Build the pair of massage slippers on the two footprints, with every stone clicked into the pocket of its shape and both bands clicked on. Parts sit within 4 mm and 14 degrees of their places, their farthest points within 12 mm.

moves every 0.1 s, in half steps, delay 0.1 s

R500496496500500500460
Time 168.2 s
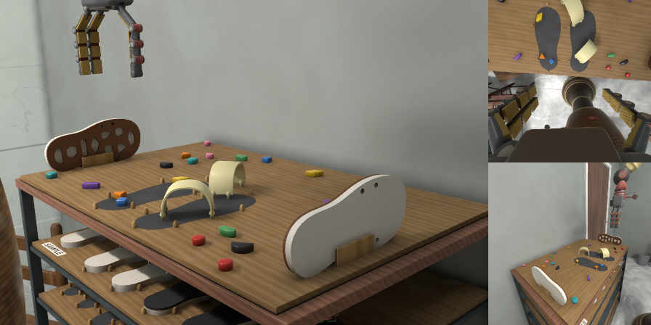C514 R437518508500600500573500432132e400382436

R506506496500506500460
R516520499500512500460
R529540501500522500500
R539554501500530500460
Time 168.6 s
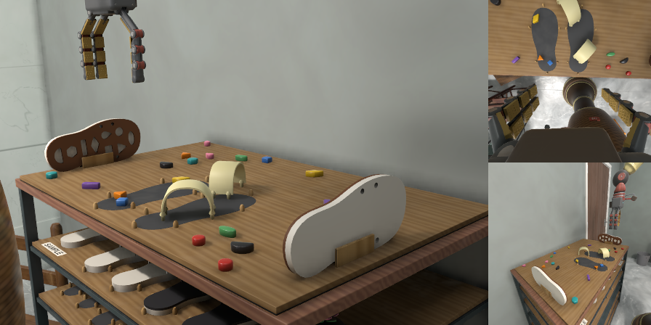C514 R439520508500600499569500428126e401383438

R547564500500536500460
R548564501503536499460
R547564499503536499460
R545564499501536498500
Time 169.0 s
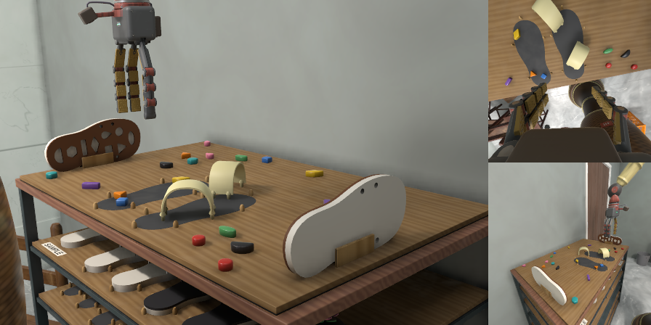C514 R448534510499600500549500413092e410389447

R545566499501538498500
R548564501501538498500
R547562500501536498500
R544560501501534498500
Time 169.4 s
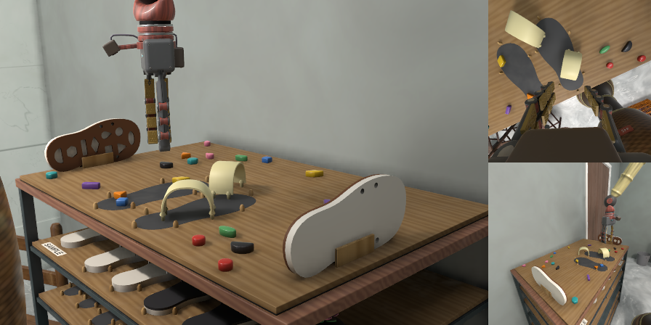C514 R458548510499600499524500403066e419397455

R538552500501530498500
R530540499503524499500
R519524498503516499500
R509512495501508498500
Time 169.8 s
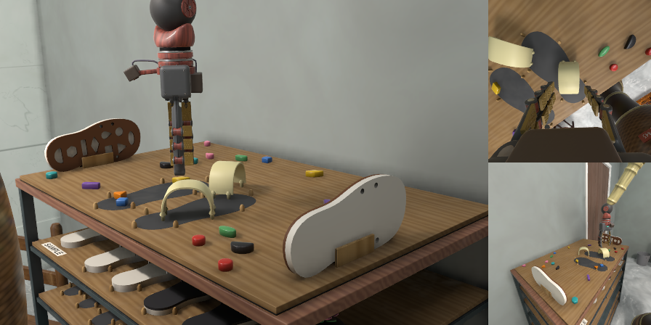C514 R465559511499600500504500400066e427405460

R504502497
hold
hold
hold
hold
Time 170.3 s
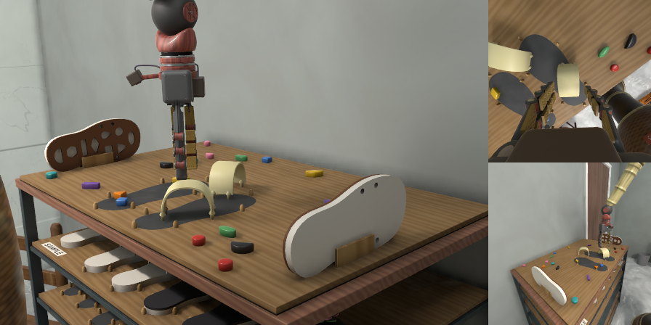C514 R466560511500600500502500400066e428406461

hold
R500494496
hold
R500494496
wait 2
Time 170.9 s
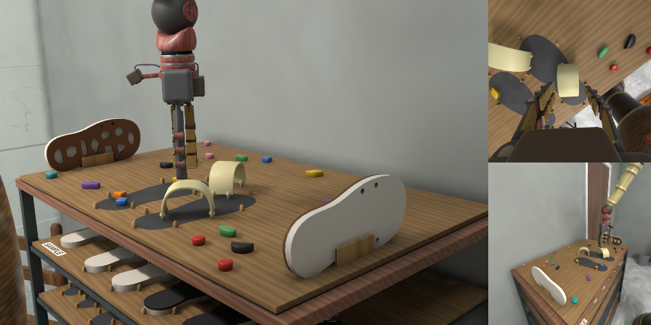C514 R466559511500600500502500400066e428406461

hold
R503518499
R504540502502502501479
R504548502
R503536499
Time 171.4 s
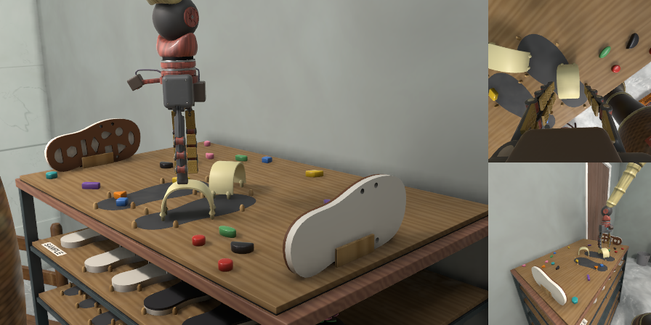C514 R466563511500600500502500400066e430409463

R502518496
hold
hold
R499496497500500500490
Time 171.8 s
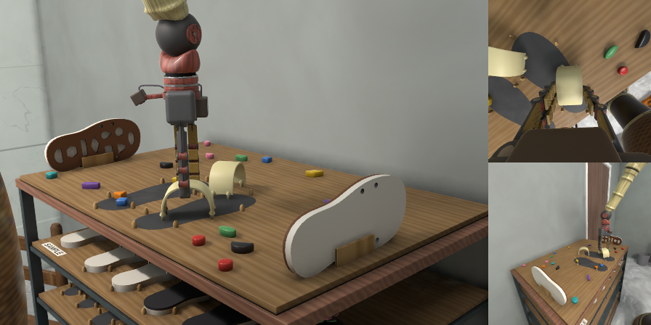C514 R467569511500600500502500400053e432412465

R501496498500500500490
R501492498
R499472497
R505450494
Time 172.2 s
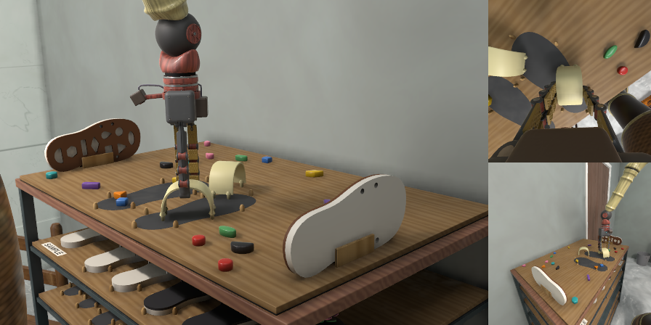C514 R467569511500600500502500400053e432412465

R534442485
R565452472
R591470464
R602486460
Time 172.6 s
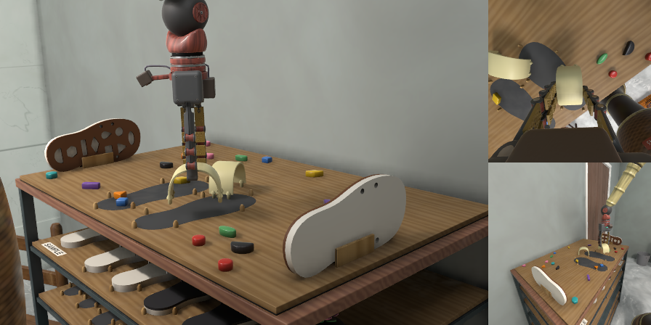C514 R473559509500600501502501400053e432407459

R602498460
R597506460
R581518466
R564528473
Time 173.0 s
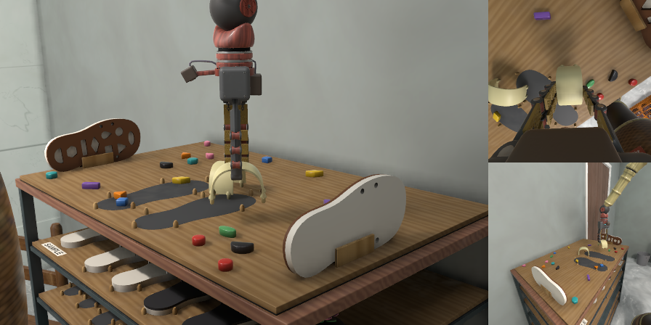C514 R494559501499600501502501400053e443410455

R534534485
R512534494
R498528499
R496520500
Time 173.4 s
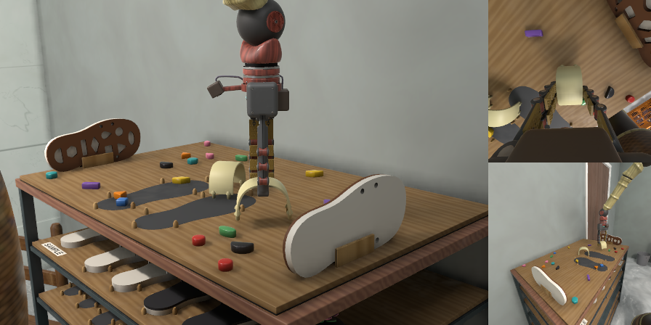C514 R503566498499600500501500400053e450417455

R495510497
R496502498
hold
hold
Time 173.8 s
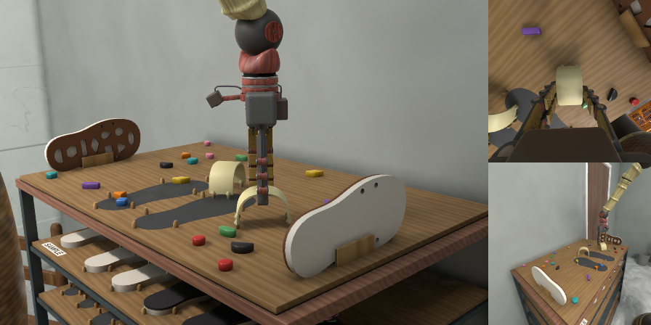C514 R503569498500600500502500400053e451419456

hold
hold
R497498501
hold
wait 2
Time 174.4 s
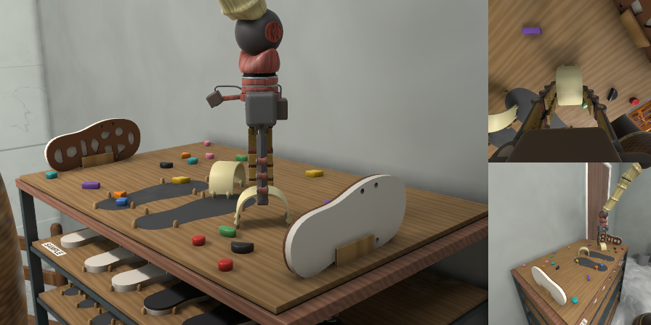C514 R503569498500600500502500400053e451419456

R498498499500500500510
R498498499500500500509
hold
hold
hold
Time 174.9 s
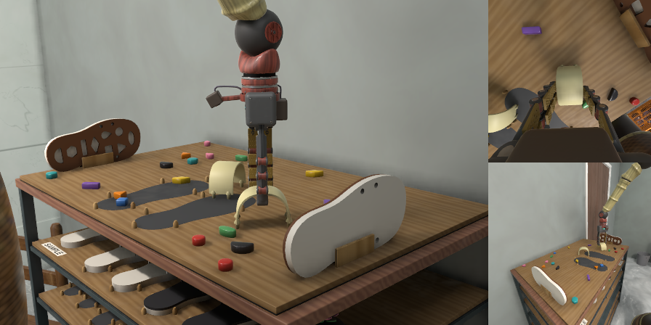C514 R503569498500600500502500400060e451419456

hold
hold
hold
R499474497501502498500
R496454503501506498500
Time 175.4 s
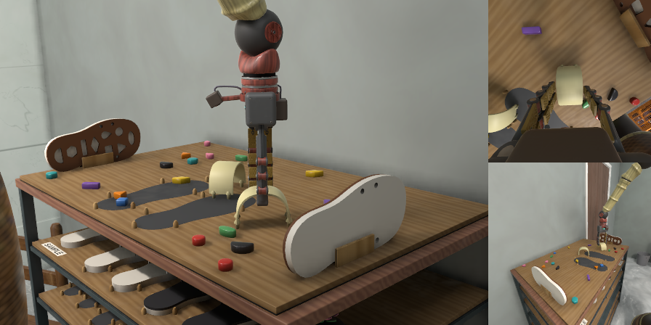C514 R502569498500600500502500400062e451419456

R487448531500510500500
R475464561499512502540
R471480588500514500540
R466492597500514500540
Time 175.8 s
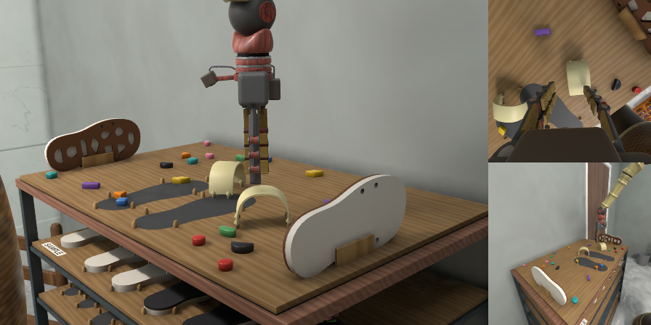C514 R499560506500600500494500400062e446415457

R464496598502514501540
R463496595502514501540
R463494595502514501539
R465496594502514501500
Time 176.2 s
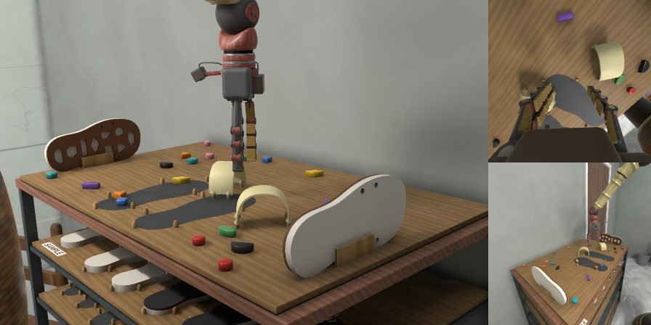C514 R492560527500600500484500401083e442419467

R466496593502514501500
R470498585503512499500
R475502566503510499500
R483508545502508501500
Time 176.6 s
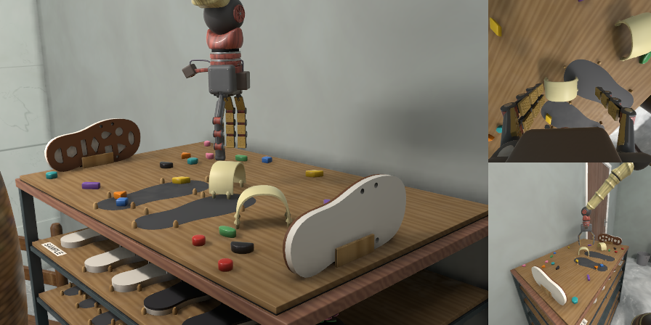C514 R486561546500600500475500403109e438425477

R491508522
R497506505502502501500
hold
hold
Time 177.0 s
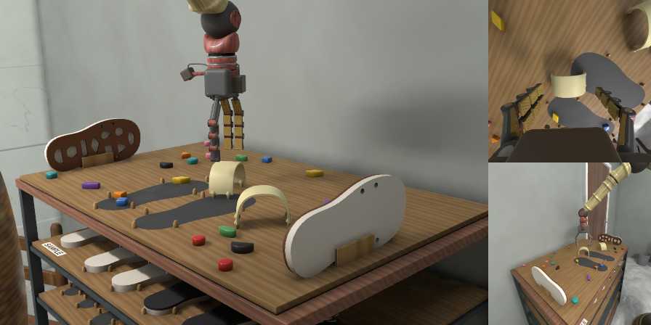C514 R484563551499600500472500404109e438429481

hold
hold
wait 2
R503496495
hold
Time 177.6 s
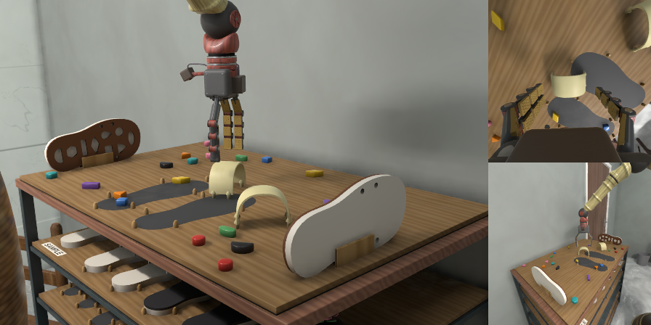C514 R484563551500600500472500404109e438429481

hold
hold
R503516499
R504536500
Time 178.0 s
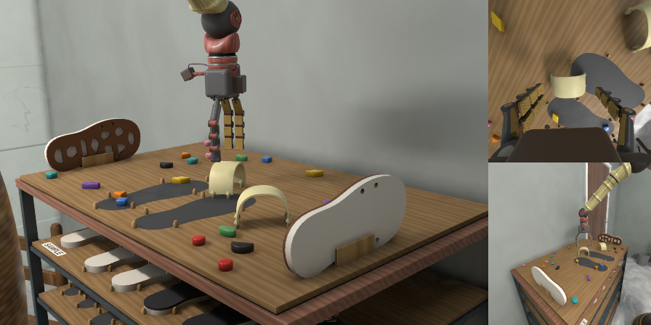C514 R484563551500600500472500404109e438429481

R505552498498500499500
R503552499501500498480
R499544497
R497528496
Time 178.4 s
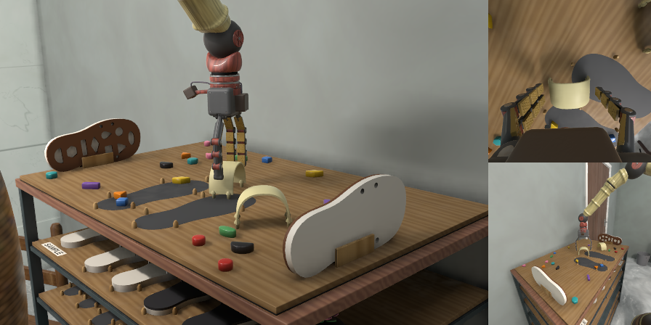C514 R485574551500600500472500404109e440436484

R501510498
hold
hold
R500496496500500500484
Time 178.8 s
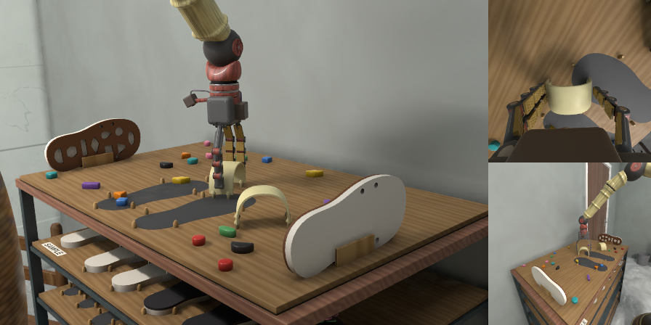C514 R485577551500600500472500404097e440438485

hold
R500494496
R499476497
R504456500
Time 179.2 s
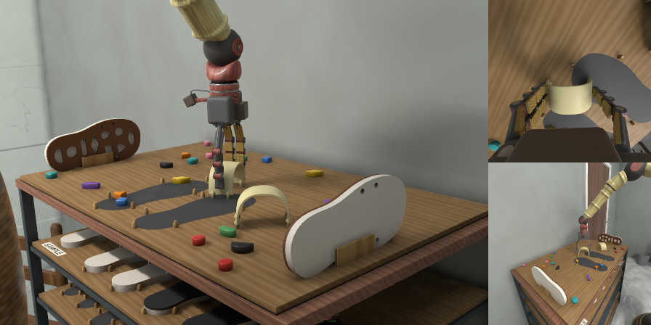C514 R485576551500600500472500404095e440438485

R523444513
R544452524
R566472539
R576496546
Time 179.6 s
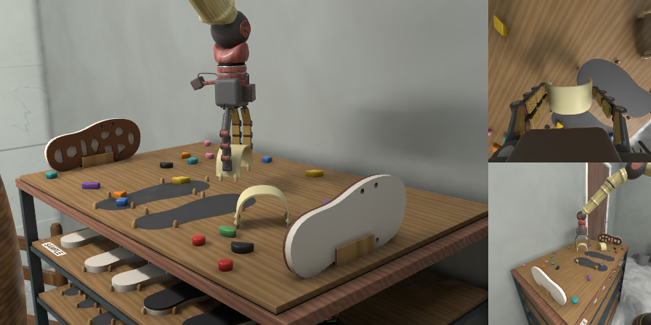C514 R491567555500600500472500404095e441436484

R562518537
R539530521
R514530507
R503522499
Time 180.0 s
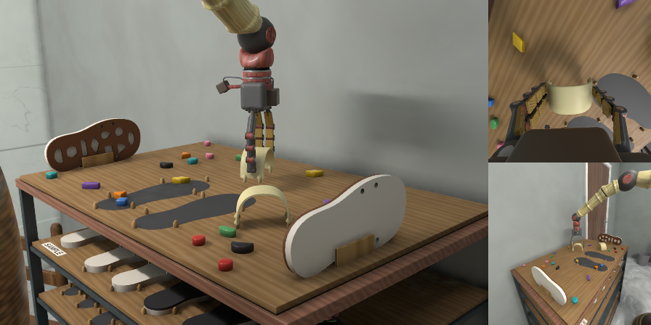C514 R503572562499600499472499404095e447449488

R497518496
R499516497
R501510498
hold
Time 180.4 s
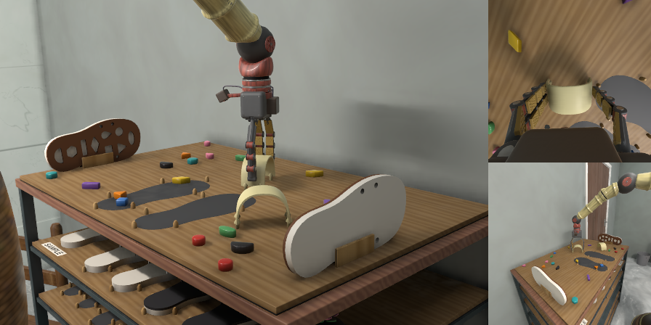C514 R502576562500600500472500404095e448453488

R500498496
hold
hold
hold
R500498496500500500510
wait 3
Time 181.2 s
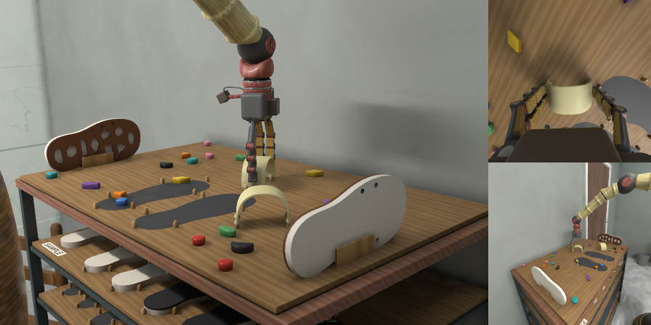C514 R503576562500600500472500404095e448454489

hold
hold
hold
hold
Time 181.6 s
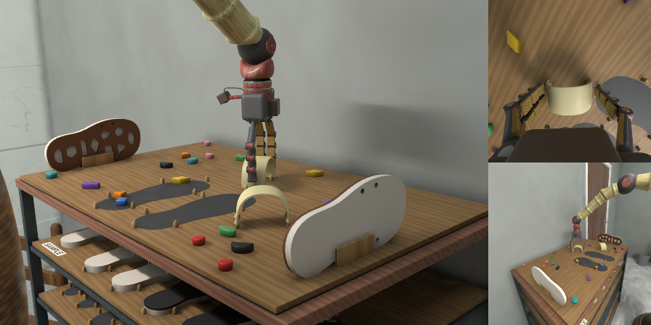C514 R503577562500600500472500404105e448454489

hold
R499496497
R499482497
R499456497
R502426487501498498500
R503410470502492496500
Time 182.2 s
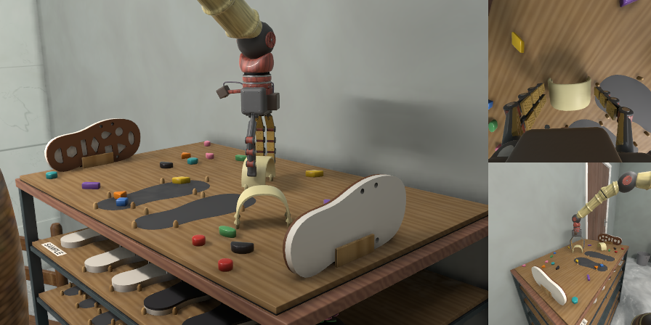C514 R503572562500600500472500404105e448451488

R506420441501486494500
R511450408500480491500
R515478387501474489460
R518486380502472487460
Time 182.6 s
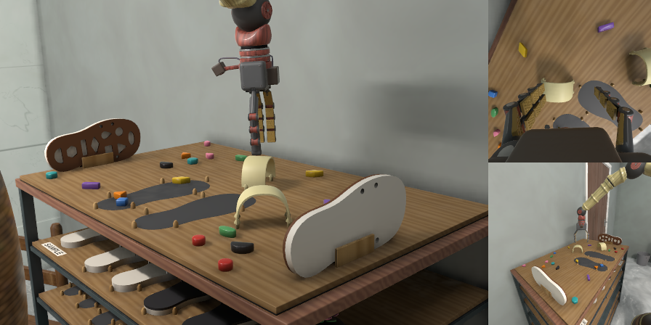C514 R504559548506600502483503401105e445434480

R517484382502474487460
R516484381502474487500
R516484381502474487460
R516484381502474487460
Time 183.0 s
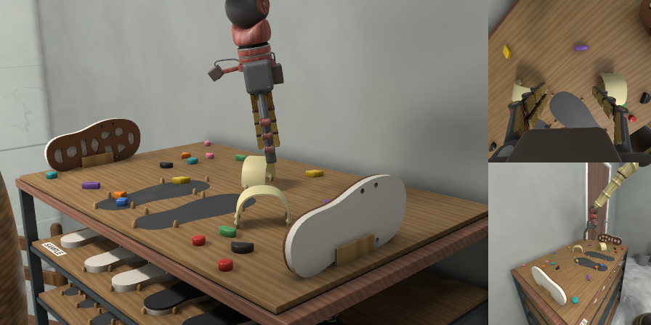C514 R508557524514599506504506400094e444419466

R516484381500474487460
R516486381500472487460
R517484384502472487468
R515484383501474489500
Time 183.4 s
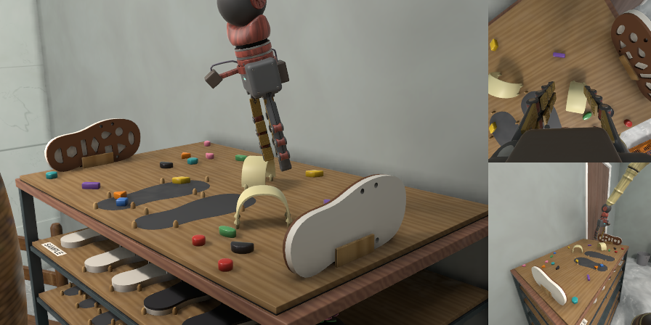C514 R511554500522597512524507403059e442409451

R514484384500476487500
R514486389500476487500
R514486393501474489500
R513486395501474489500
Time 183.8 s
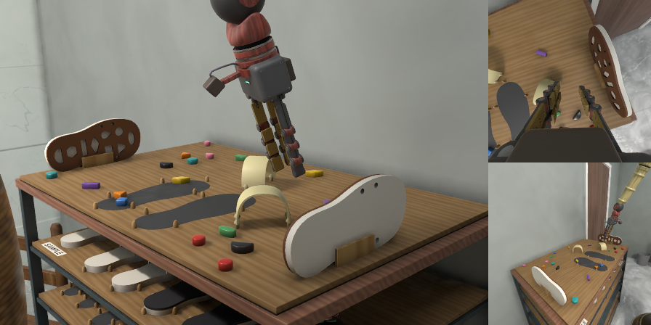C514 R514551477528594518541505409040e441402436

R513488395502476487500
R510494392502476487500
R509500393501474489500
R506508410500478491500
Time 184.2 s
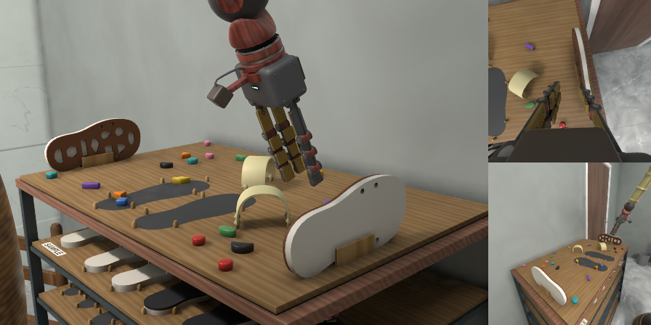C514 R517550456531592525556503417040e434404421

R505512434500484491500
R502512463498490495500
R498508486
hold
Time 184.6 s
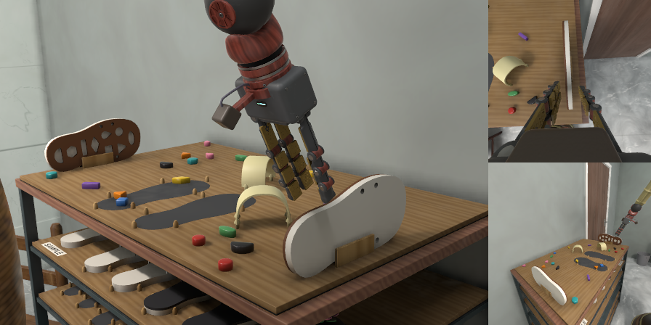C514 R519552444533590529565501424040e429410412

R496500500
R496496500501500498500
Re496508500
hold
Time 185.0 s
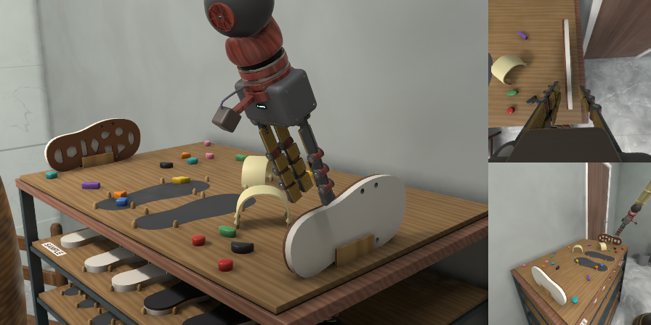C514 R519553444533590529565500424040e429411412

hold
hold
hold
R497498501
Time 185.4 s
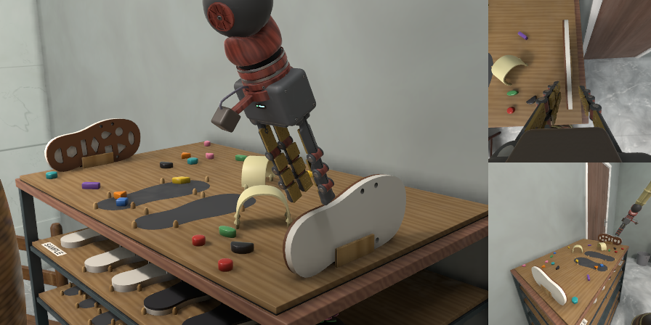C514 R519553444533590529565500424040e429411412

R495498502
hold
hold
hold
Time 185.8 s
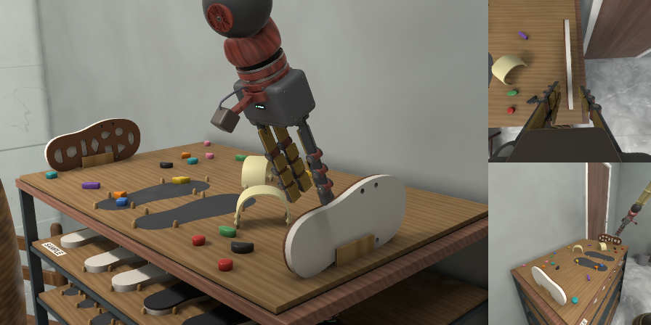C514 R518553444533590529565500424040e428412412

R499518506
R501538512
R505554513
R512552512498500499467
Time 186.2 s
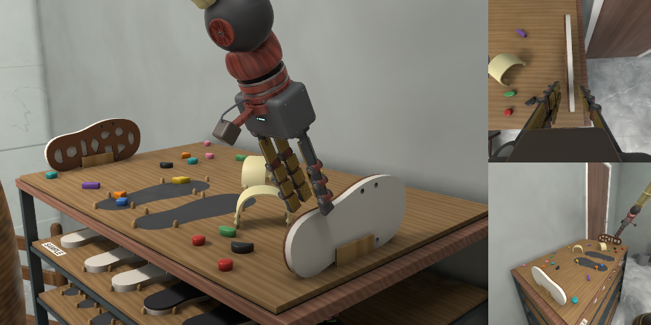C514 R519558446533590529565500424040e431415413

R508544511
R505530507
R499512502
hold
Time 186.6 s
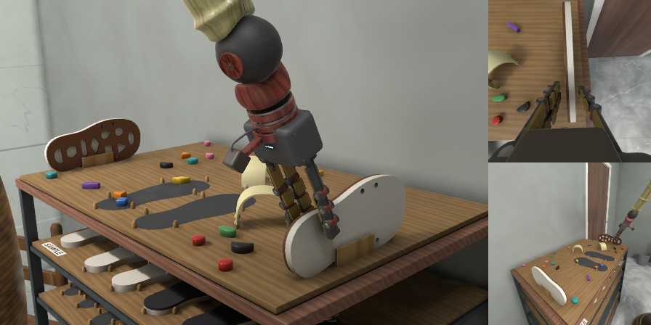C514 R521567448533590528565500424040e435422415

hold
R498498499500500500467
hold
hold
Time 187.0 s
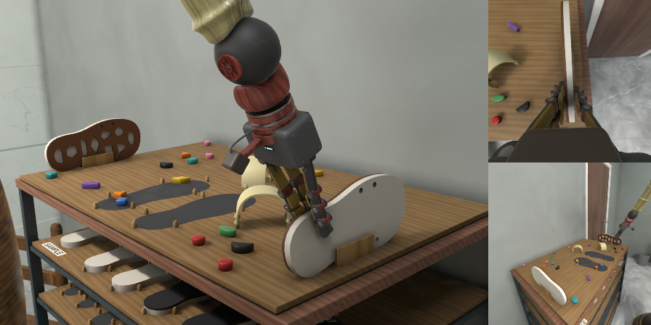C514 R521567447533590528565500424016e435423415

hold
R497494501
R497472501
R497450501502500501500
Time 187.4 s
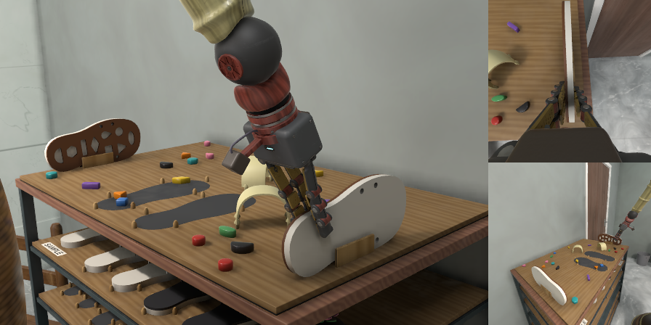C514 R521567447533590528565500424015e436423415

R498440499511502505500
R495452497520502514500
R497474496527502518500
R499492493530502521500
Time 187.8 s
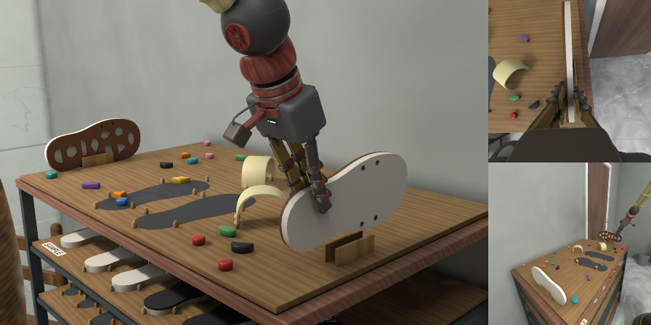C514 R521557447528589535564511424015e434417412

R498508495532504522500
R500510496534504521500
R497514496534504521500
R495512497532504520500
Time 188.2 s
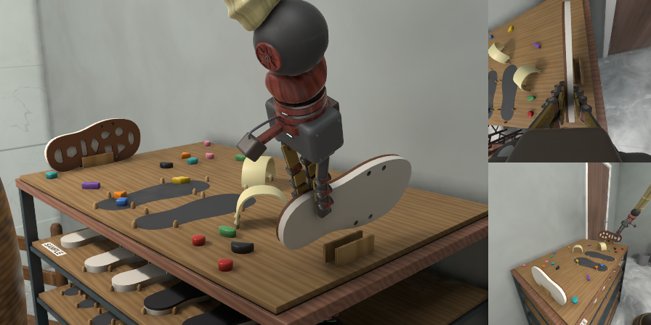C514 R521559447515583555558537428015e441422407

R495512497532504522500
R495512497532504522500
R496514498532504520500
R498512499532504520500
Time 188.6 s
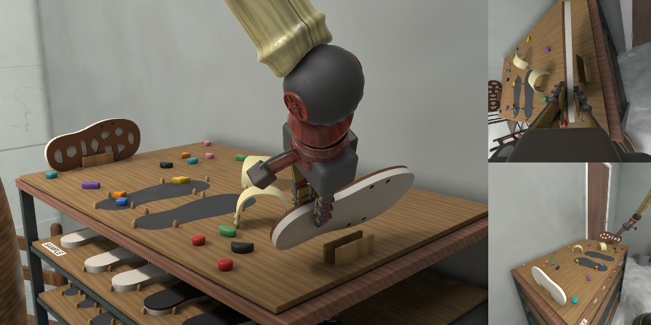C514 R521563446504570571548561438015e451432400

R496512498532504520500
R496512498532504522500
R495514497532504522500
R496512498532504520500
